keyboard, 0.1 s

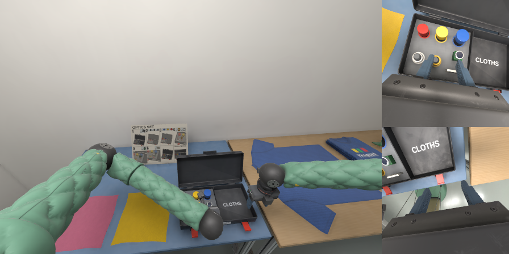R 300 654 344, 0 100 0, 99 0 11, 70. L 57 723 361, -5 77 64, 100 0 8, 51. Base. Camera 836, 0 55 83, 100 0 0

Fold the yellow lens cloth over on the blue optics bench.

L> a18 r3 w7 k2
